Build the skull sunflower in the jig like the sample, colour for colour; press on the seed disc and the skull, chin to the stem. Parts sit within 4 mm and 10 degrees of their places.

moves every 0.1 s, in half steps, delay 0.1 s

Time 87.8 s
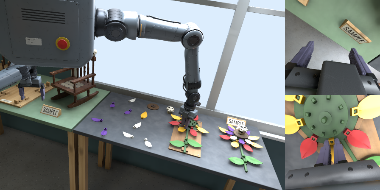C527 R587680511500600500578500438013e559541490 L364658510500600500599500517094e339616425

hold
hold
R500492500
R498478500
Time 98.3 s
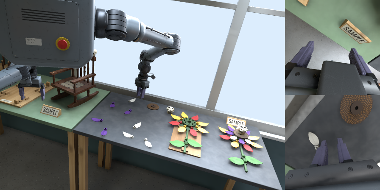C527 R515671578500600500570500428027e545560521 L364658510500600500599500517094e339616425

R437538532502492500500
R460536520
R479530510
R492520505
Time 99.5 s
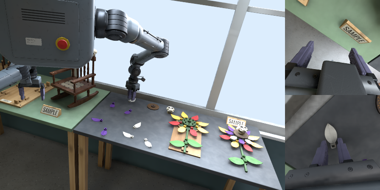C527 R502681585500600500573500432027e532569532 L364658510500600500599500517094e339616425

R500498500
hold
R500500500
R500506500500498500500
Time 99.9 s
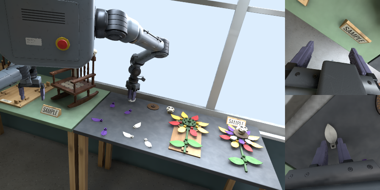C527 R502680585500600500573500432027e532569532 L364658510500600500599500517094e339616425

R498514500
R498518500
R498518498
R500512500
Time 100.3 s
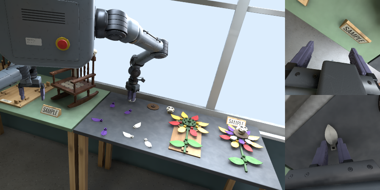C527 R502683585500600500574500433027e531571532 L364658510500600500599500517094e339616425

R500506500
hold
hold
R500498500500500500483
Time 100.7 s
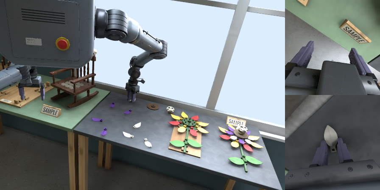C527 R502685585500600500574500433027e531572532 L364658510500600500599500517094e339616425

hold
hold
hold
hold
hold
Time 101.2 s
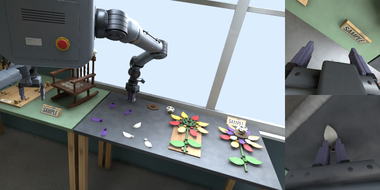C527 R502684585500600500574500433014e531571532 L364658510500600500599500517094e339616425

R500500500500500500496
R500500500500500500496
R502494500500500500504
R506484497
R521474490500498500500
R544470478500494500500
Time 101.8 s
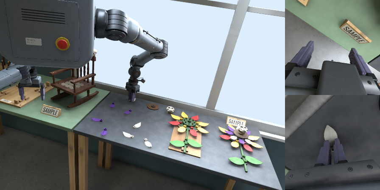C527 R503683585500600500574500433013e532570532 L364658510500600500599500517094e339616425

R565472465500492500500
R580476458498490500500
R588478453498488500500
R590480453500486500500
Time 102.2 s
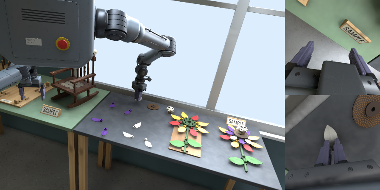C527 R516677578500600500578500437013e542564524 L364658510500600500599500517094e339616425

R590484455500486500500
R590486453500488500500
R590488453500488500500
R592490455500488500500
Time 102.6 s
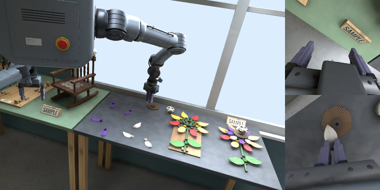C527 R536673567500600500584500446013e551556512 L364658510500600500599500517094e339616425

R592490453500488500500
R592490453500486500500
R592494453500486500500
R590494453500488500500
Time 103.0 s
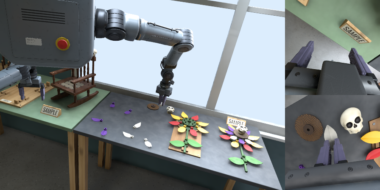C527 R556670557500600500589500454013e556549503 L364658510500600500599500517094e339616425

R590496453500488500500
R592496455500488500500
R592498453500488500500
R592502453502486500500
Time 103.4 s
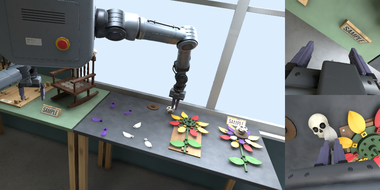C527 R577669546500600500593500463013e558546498 L364658510500600500599500517094e339616425

R582506458502488500500
R571508463500492498500
R552510473
R531512485500498500500
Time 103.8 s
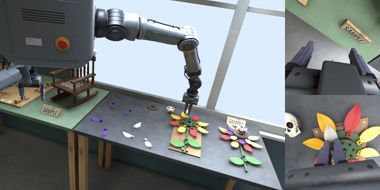C527 R595670537500600500596500471013e558547497 L364658510500600500599500517094e339616425

R517510492
hold
hold
hold
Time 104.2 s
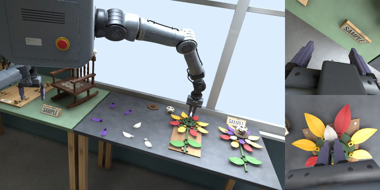C527 R600672534500600500596500472013e557550498 L364658510500600500599500517094e339616425

R500502500500502500500
R500504500500504500500
R500506500
R500506500
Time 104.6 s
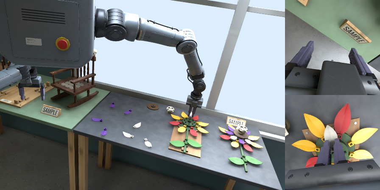C527 R600673534500600500596500471013e557550498 L364658510500600500599500517094e339616425

R500508500
R500510500
R500512500
R500510500
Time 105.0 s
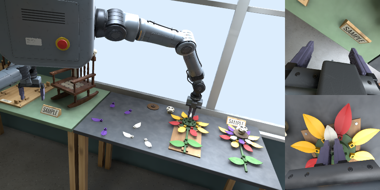C527 R600675534500600500596500471013e557552499 L364658510500600500599500517094e339616425

R500506500
hold
hold
R500502500500500500510
R500502500500500500506
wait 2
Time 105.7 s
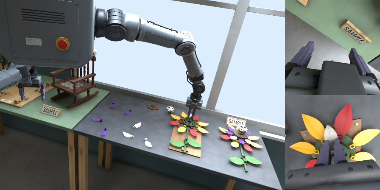C527 R600676534499600500596501471013e556553500 L364658510500600500599500517094e339616425

hold
hold
R498492500
R496480498
